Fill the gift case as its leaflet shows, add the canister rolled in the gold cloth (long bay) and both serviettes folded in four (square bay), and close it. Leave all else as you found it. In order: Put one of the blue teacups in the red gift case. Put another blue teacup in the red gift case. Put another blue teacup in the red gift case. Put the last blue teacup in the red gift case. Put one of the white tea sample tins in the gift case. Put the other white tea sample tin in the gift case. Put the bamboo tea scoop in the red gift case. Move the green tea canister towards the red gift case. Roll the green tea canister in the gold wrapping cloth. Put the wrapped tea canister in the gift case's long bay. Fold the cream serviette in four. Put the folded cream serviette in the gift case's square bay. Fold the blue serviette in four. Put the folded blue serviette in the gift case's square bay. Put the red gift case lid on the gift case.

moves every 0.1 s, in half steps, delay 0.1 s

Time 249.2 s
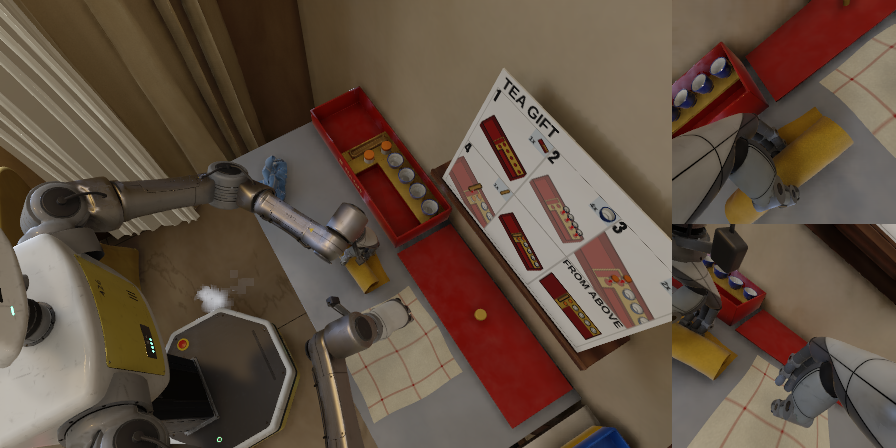C566 R516762298500600500587500549020t516533634i525569636m506569635r488569631e492708196 L495780344459588477423453457041t514480634i525423635m507422635r489422631e414731379

Lt502482497
Lt502482497
Lt502482497
Lt502482497
Lt502482497
Lt502482497
Lt502482496
Lt502482496
Lt502482497
Lt501484497i500508499m500505499
Lt500492499i500501500m500499500r500497500
Lt499503500i500491500m500491500r500490500
Lt499509500i500487500m500488500r500487500
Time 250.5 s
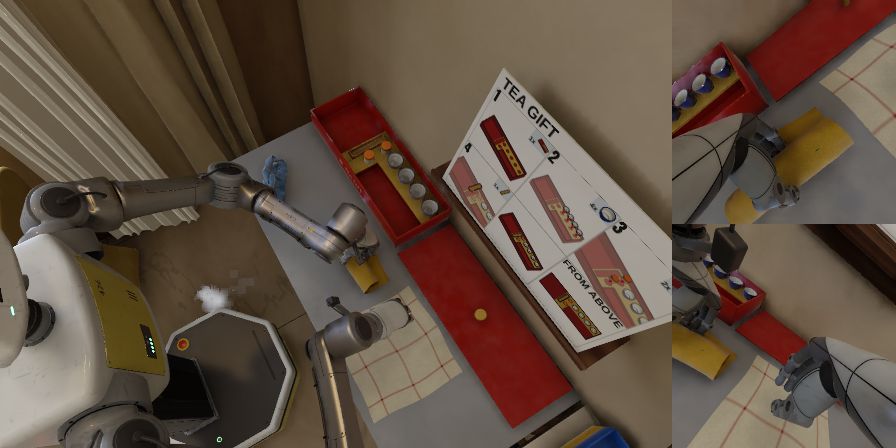C566 R516762298500600500587500549020t516533634i525569636m506569635r488569631e492708196 L495780344459588477423453457041t514479634i525423636m507422636r489421631e414731379

Lt498513500i500487500m500489500
Lt499508500i500494500m500495500
hold
hold
